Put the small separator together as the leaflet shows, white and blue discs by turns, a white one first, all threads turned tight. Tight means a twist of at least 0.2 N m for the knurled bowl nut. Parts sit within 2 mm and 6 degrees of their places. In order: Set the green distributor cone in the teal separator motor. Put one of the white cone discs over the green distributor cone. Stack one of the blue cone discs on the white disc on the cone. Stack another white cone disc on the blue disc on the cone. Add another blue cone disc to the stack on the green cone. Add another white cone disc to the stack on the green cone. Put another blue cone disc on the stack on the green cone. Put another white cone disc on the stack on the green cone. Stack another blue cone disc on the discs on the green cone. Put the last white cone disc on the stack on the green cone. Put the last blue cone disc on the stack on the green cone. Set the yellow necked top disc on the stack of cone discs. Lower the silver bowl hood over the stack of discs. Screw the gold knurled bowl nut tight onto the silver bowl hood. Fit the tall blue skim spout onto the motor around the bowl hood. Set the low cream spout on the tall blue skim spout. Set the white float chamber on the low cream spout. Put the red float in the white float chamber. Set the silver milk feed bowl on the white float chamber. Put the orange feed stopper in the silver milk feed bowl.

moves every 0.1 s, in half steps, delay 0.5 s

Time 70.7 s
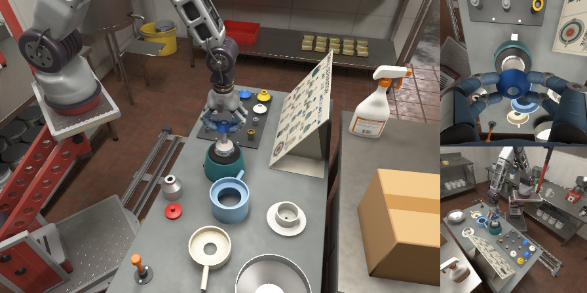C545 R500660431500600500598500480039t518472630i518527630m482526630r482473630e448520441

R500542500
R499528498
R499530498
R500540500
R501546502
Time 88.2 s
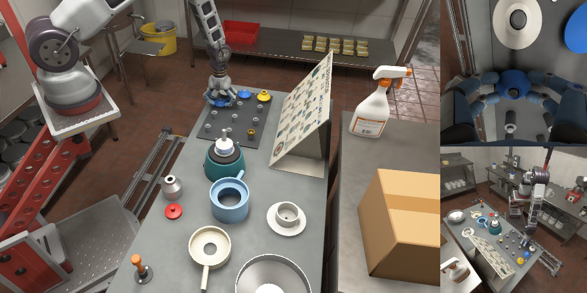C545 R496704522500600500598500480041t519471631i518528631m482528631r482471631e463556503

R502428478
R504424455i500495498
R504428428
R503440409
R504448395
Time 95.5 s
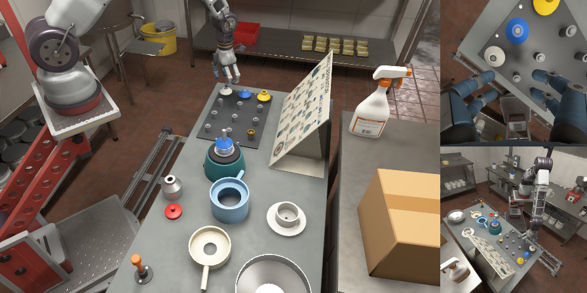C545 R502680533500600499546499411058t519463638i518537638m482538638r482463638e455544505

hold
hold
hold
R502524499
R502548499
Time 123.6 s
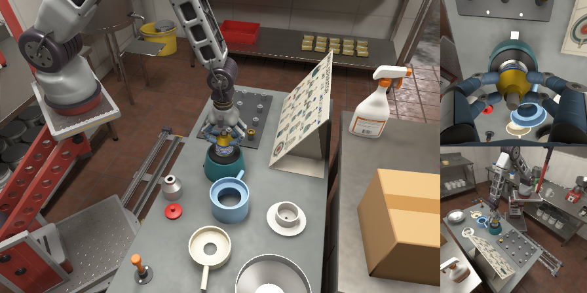C545 R500674431500600500598500480039t519472631i518526630m482526630r482472630e457528439

Rt500465516i500539515m500539515r500462515
Rt500464510i500536508m500537508r500465508
Rt500476503r500479502
Rt500487499i500511499m500512499r500489499
Rt499493499i500507499m500507499r500494499
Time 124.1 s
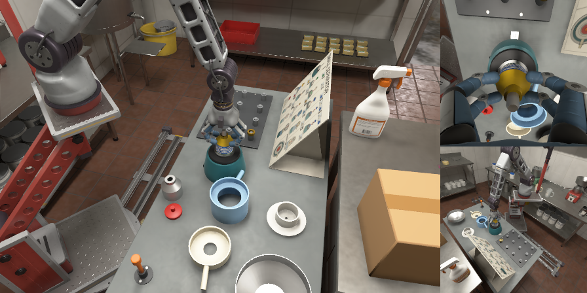C545 R500674431500600500598500480043t519470634i518529635m482529635r482470635e457528439

hold
R500498500t500504500i500497500m500497500r500503500
R500488500t500509500i500491500m500492500r500507500
R498472501t500511500i500489500m500489500r500510500
R497448497t500510500i500489500m500489500r500510500
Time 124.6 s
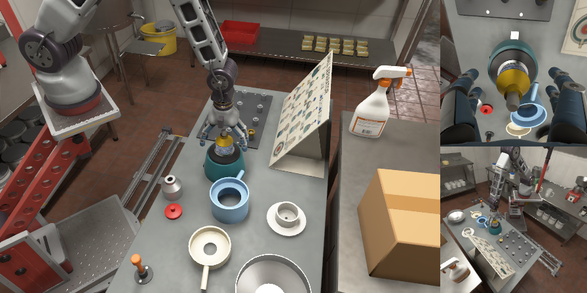C545 R500674431500600500598500480126t519429647i518571647m482572647r482428647e457528439

R491426493t500507500i500490500m500489500r500510500
R474412484t500505500i500489500m500489500r500511500
R458418476t500504500i500489500m500489500r500511500
R441446465t500505500i500490500m500490500r500511500
R432484458t500507500i500496500m500496500r500504500
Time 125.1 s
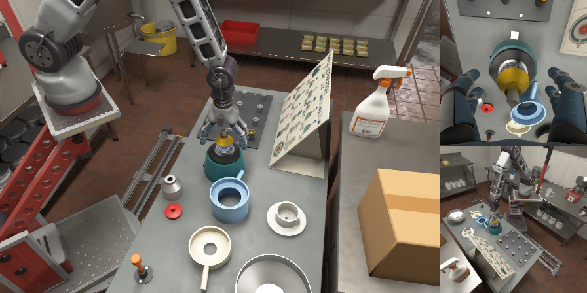C545 R500670431500600500598500480110t518437647i518563647m482564647r482435647e453524440

R424526454t500508500i500496500m500496500r500504500
R424556454t500498500
R425572456t500501500i500491500m500491500r500509500
R425576456t500499500i500499500m500499500r500501500
R425576456t500505500
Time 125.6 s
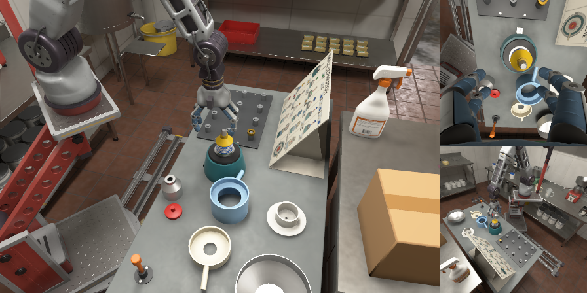C545 R490652425500600500598500480086t518446647i518548647m482548647r482451647e437511438

R430574459t500505500r500498500
R436570463
R447560469
R464540480
R481522490
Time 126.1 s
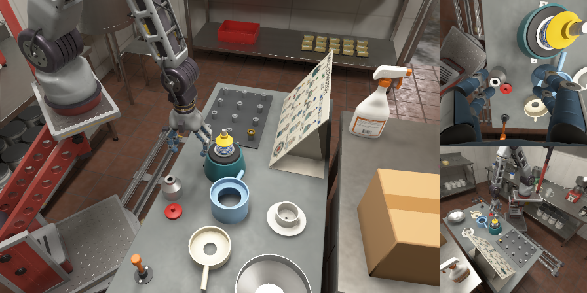C545 R470668413500600501598500480077t518450647i518543647m482543647r482456647e441518425

R492510497
R497504499
hold
hold
R500522500
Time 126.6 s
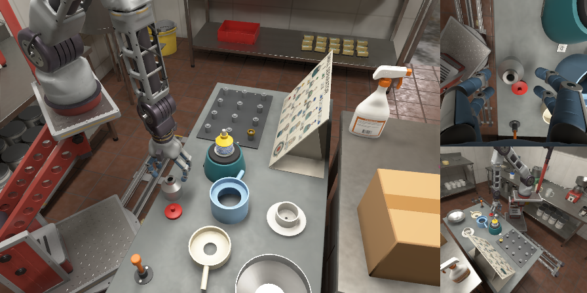C545 R457683405500600500598500480074t518455647i518545647m482545647r482455647e445527412

R498546501
R501554502
R501546502
R500540500
R500536500
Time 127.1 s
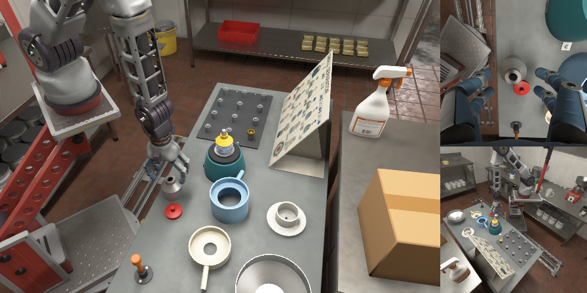C545 R456685405500600500598500480074t518455647i518545647m482545647r482455647e446529411

R500526500
R500518500
hold
hold
R500500500
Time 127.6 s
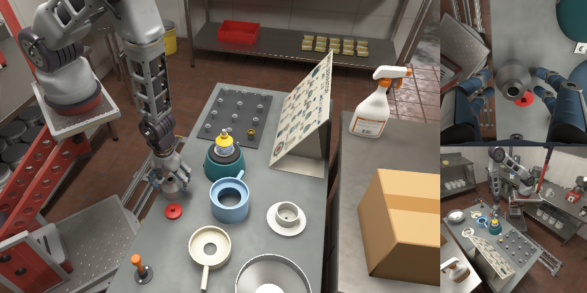C545 R456697405500600500598500480074t518455647i518545647m482545647r482455647e453540407

hold
Ri500499500m500499500r500501500
Rt500504500i500495500m500495500r500505500
hold
Rt500504500i500495500m500495500r500505500
Rt500504500i500495500m500495500r500505500
Rt500504500i500495500m500495500r500505500
Rt500505500i500495500m500495500r500505500
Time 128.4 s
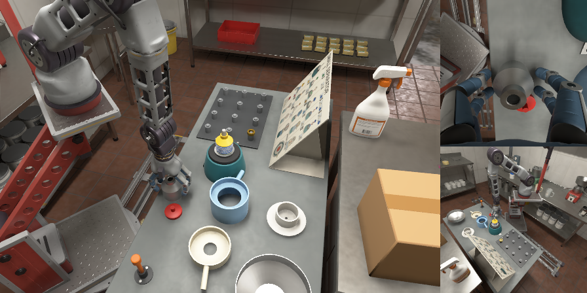C545 R456700405500600500598500480074t518455647i518545647m482545647r482455647e454543406

Rt500505500i500495500m500495500r500505500
Rt500506500i500495500m500495500r500501500
Rt500501500i500499500m500500499
Rt500507498i500491498m500490498r500510498
Rt500513497i500482496m500481496r500520496
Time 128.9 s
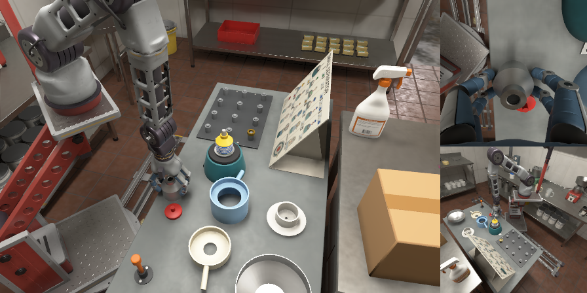C545 R456700405500600500598500480060t518461647i518537647m482537647r482463647e454543406

Rt500518495i500475493m500474493r500526493
R500494500
R500486500
R503470501500498500500
R508452503
R520434512500496500500
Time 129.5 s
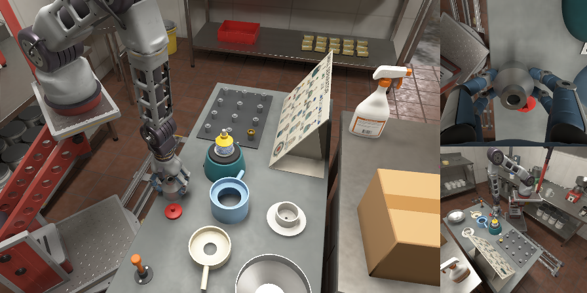C545 R456700405500600500598500480051t519466647i518533646m482535646r482465647e454543406

R531422520500492500500
R547416527500488500500
R557414531500486500500
R561414536500484500500
R561414536500484500500
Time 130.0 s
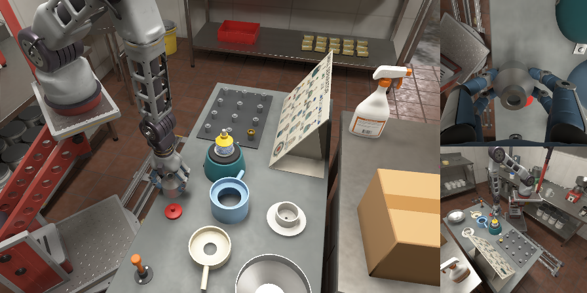C545 R457692406500600500598500481050t519467646i518533646m482535646r482466646e450534411

R561416536500484500500
R561416536500484500500
R561416536500484500500
R563420535502484499500
R567434538502484499500
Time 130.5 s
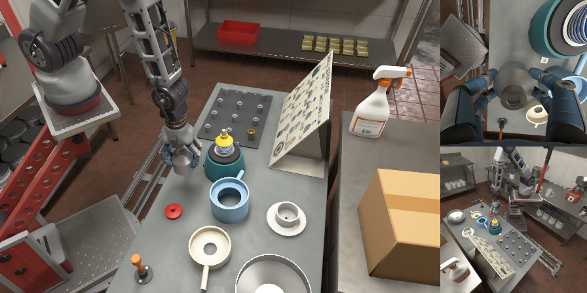C545 R470670414500600500600500493050t519467646i518533646m482535646r482466646e441517428

R569456540500482500500
R564488537500484500500
R550516530500488500500
R533526519500492500500
R517520511
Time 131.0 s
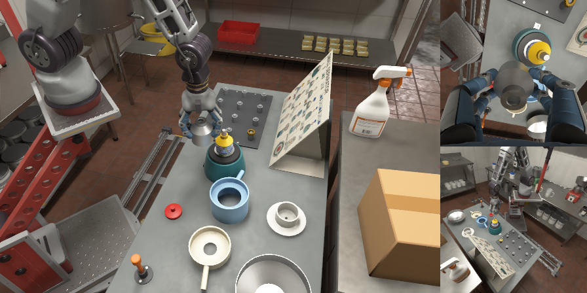C545 R487648423500600500600500507050t519467646i518533646m482535646r482466646e433509440

R506510504502498499500
hold
hold
R500500500
R500504500
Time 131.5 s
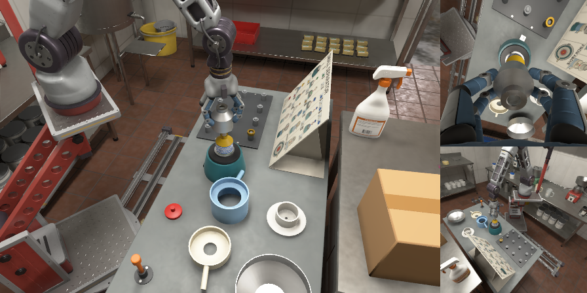C545 R500648431500600499598500518050t519467646i518533646m482535646r482466646e441513443

R500524500
R498548501
R498560501
R498556501
R500546500
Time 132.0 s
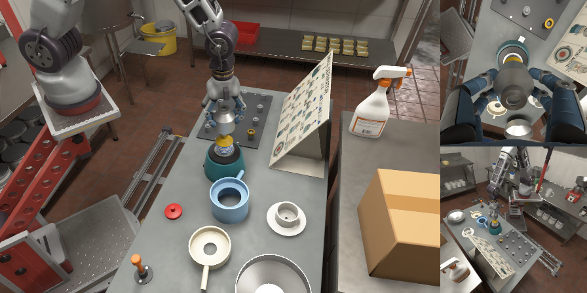C545 R500649431500600500598500519050t519467646i518533646m482535646r482466646e441514443

R500538500
R500534500
R500534500
R500530500
R500526500
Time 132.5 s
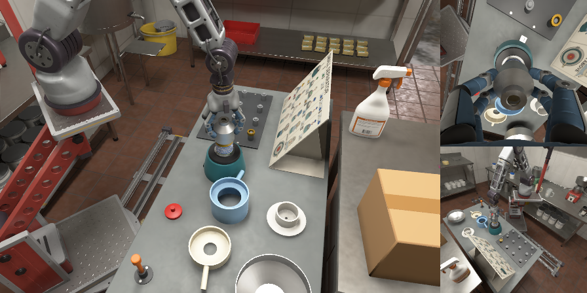C545 R500662431500600500598500519050t519467646i518533646m482535646r482466646e450521441

R498520501
R500514500
R500512500
R500510500
R500506500
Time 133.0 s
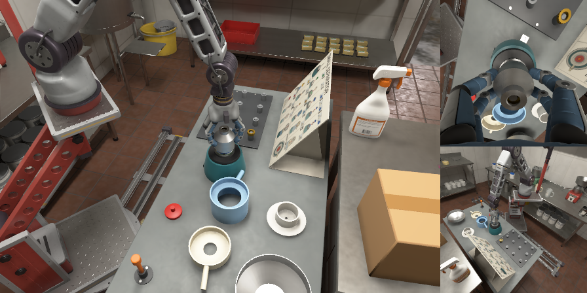C545 R500671431500600500598500519050t519467646i518533646m482535646r482466646e455526440

hold
hold
Rt500508499i501488498m501487498r501513498
R500498500t499500500i500500501m500500501r500501500
Rt500499500i500501500m500501500r500499500
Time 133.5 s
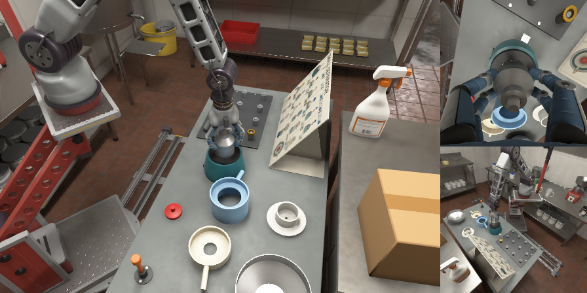C545 R500674431500600500598500519050t519467646i518533646m482535646r482466646e457528440

R500496500
R500496500t500500499i500500499m500500499r500499500
R500494500t500499500i500501500m500501500
R500492500t500495500i500505500m500504500r500496500
R500488500t500491500i500509500m500508500r500492500
R500482500t500493500i500507500m500506500r500493500
R500474500t500497500m500503500r500497500
R503454503500496500500
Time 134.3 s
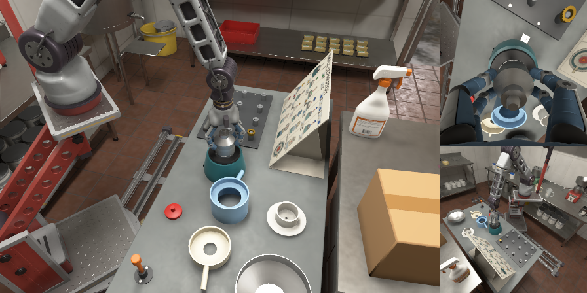C545 R500673431500600500598500519055t519464646i518535646m482537646r482463647e456528440

R506434510500488500500
R518424523500474500500
R527428537500460500500
R537452550498446501500
R542482557498438501500
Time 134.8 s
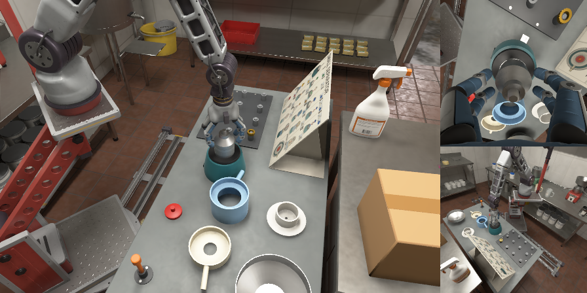C545 R500668431500600500598500519070t519457646i518543647m482543646r482456647e452523441

R545522560500434500500
R542550559500434500500
R542572559500436500500
R540580557500438500500
R539584556500438500500
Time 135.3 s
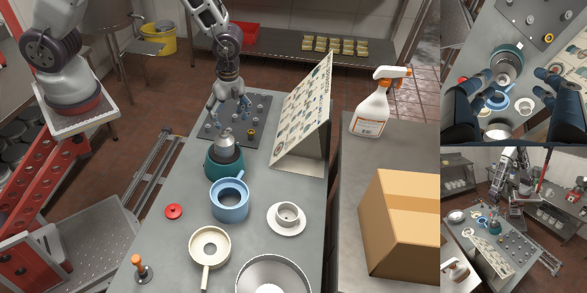C545 R506652440500600500586500551070t519457646i518543647m482543646r482456647e447518448

R539584556500440500500
R537578550502444499500
R530566544502452499500
R521546532501466497500
R514528520499480498500
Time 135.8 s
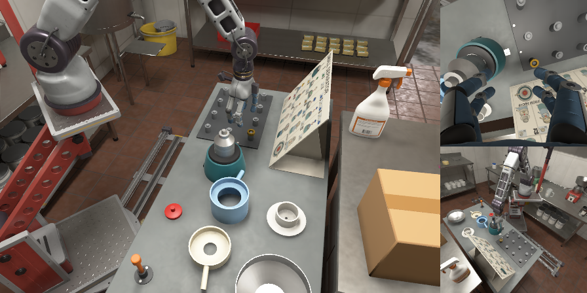C545 R517668456500600500543501590070t519457646i518543647m482543646r482457647e462532456

R507512506
R501504502500498500500
hold
hold
R500522500t500502500i500498500m500498500r500502500
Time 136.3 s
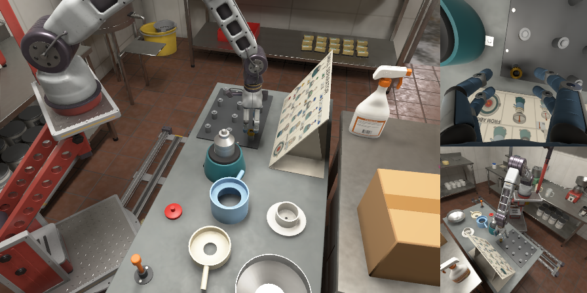C545 R525684467500600500503500600070t519457646i518543647m482543646r482457647e471546463

R500544500t500506500i500495500m500495500r500505500
R500550500t500509500i500491500m500491500r500508500
R500538500t500510500i500489500m500489500r500510500
R500528500t500511500i500488500m500488500r500512500
R500518500t500511500i500488500m500488500r500512500
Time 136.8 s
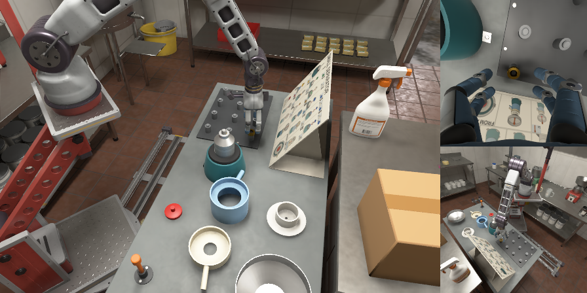C545 R526687468500600500501500600070t519457646i518543647m482543646r482457647e471547463

R500508500t500502500i500497500m500497500r500503500
Rt500507498i500489497m500489497r500511497
Rt500502500i500498500m500498500r500502500
Rt500502500i500497500m500498500r500503500
Rt500498501i500502501m500502501r500498501
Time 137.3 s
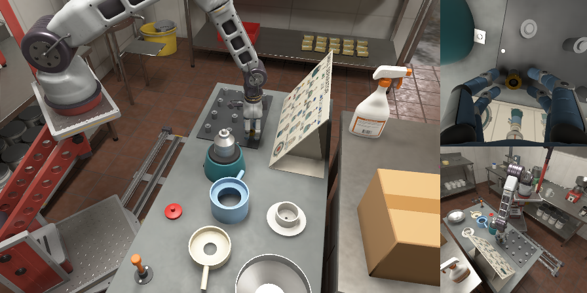C545 R526696468500600500501500600040t519472647i518528647m482529647r482471647e475554463

Rt500502501i500498501m500498501r500503501
Rt500504500i500496500m500496500r500504500
Rt500505500m500496500r500505500
Rt500505500i500495500m500495500r500506500
Rt500505500i500496500m500496500r500505500
Rt500505500i500496500m500496500r500505500
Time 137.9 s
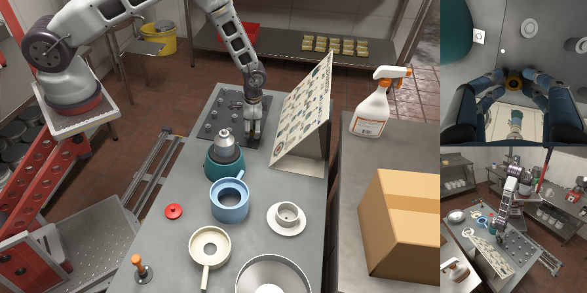C545 R525697468500600500501500600031t519476647i518523646m482524646r482476647e475555463

Rt500505500i500495500m500495500r500505500
Rt500505500i500495500r500505500
Rt500505500i500495500m500495500r500505500
Rt500505500i500495500m500495500r500505500
Rt500505500i500495500m500495500r500506500
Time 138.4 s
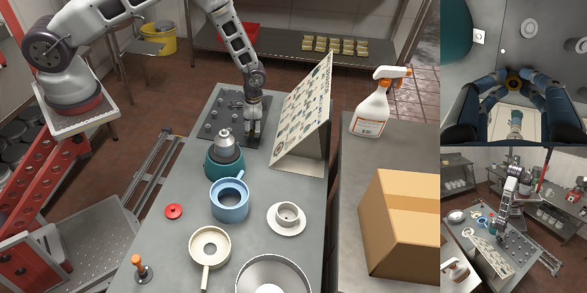C545 R525697468500600500501500600017t519484647i518517646m482517646r482484647e475555463

Rt500505500i500501500m500495500r500501500
Rt499505500i500501500m500495500
Rm500494500
Rt500504498i500492497m500493497r500509497
Rt500508495i500484494m500487493r500517493
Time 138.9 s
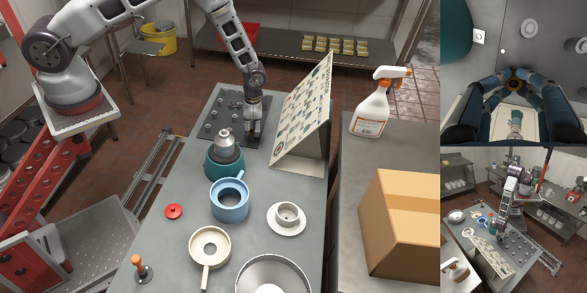C545 R525696468500600500501500600003t519491647i518511647m482511647r482490647e475555463

Rt500514492i500477489m500479488r500524488
Rm500481490r500521490
R500494500i500481491r500517491
R500486500m500485492
R499468498500498500500t498510495
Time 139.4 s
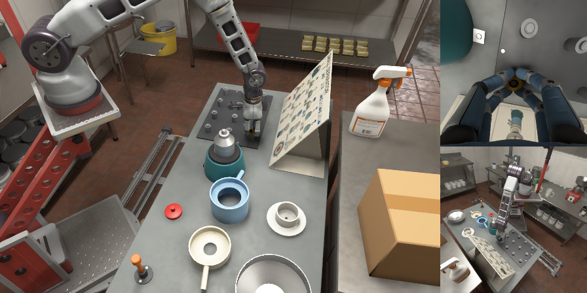C545 R525697468500600500501500600000t519495646i518509646m482506646r482493646e475555463

R499450496500496500500
R490430485500484500500
R479418469500470500500
R466414451500456500500
R459418439500444500500
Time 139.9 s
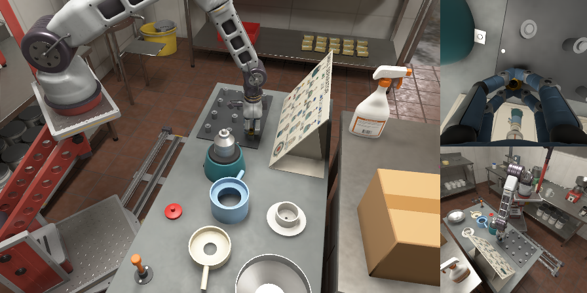C545 R525694467500600500500500600000t520498645i518506645m482502644r482496645e474552463

R453418435499438503500
R452418433499436503500
R452420433498436501500
R454422432500436500500
R452436433498434501500
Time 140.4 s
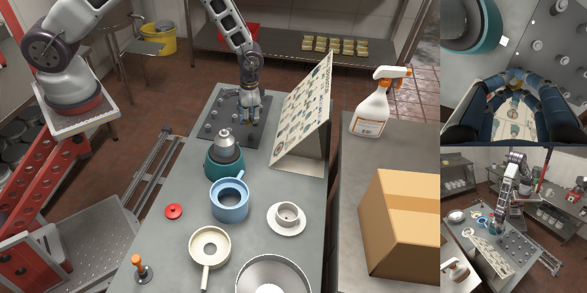C545 R519673458501600500470500595000t520498645i518506645m482502644r482496645e463534457

R454456432498436501500
R462492446499448503500
R472520462499462503500
R486532480500478500500
R494526491500492500500
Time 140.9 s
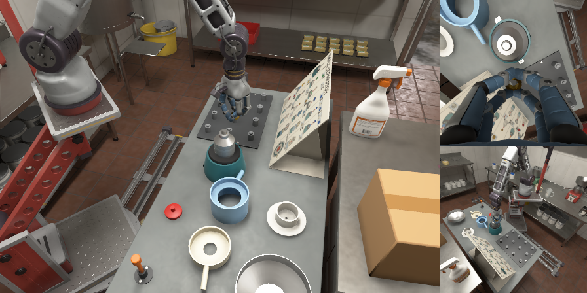C545 R506653440501600500422500563000t520498645i518506645m482502644r482496645e447518447

R499516498
hold
hold
hold
R501508502
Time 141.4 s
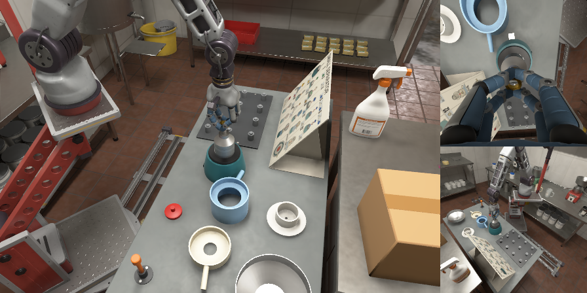C545 R500656431500600500407500537000t520498645i518505645m482502644r482496645e446517442

R501516502
R500518500
R500514500
R500510500
R500510500
hold
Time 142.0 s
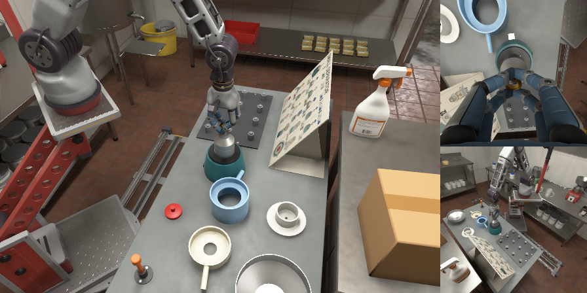C545 R500658431500600500407500537000t520498645i518505645m482502644r482496645e447519441

hold
R502504499500550500500
R502504499500600500500
R502504499500622500500
R500504500501624497500
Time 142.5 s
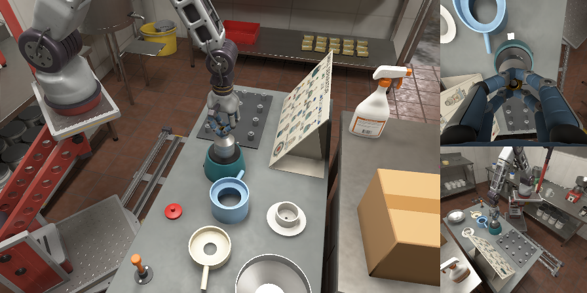C545 R500661431500600500407500537000t520499644i518506645m482502644r482497645e449520441

R500504500501626497500
R502504499502626499500
R502504499501626502500
R500502500500626500500
R501502502500626500500
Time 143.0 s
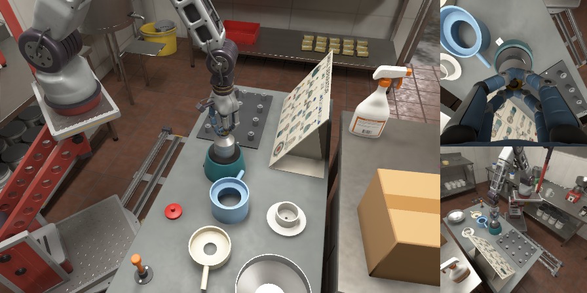C545 R500661431500600500460500592000t520499645i518506645m482502644r482497645e449520441

R500504500502626499500t498510495
R500504500502626499500
R500502500499626498500
R501502502500624500500
R501502502500624500500
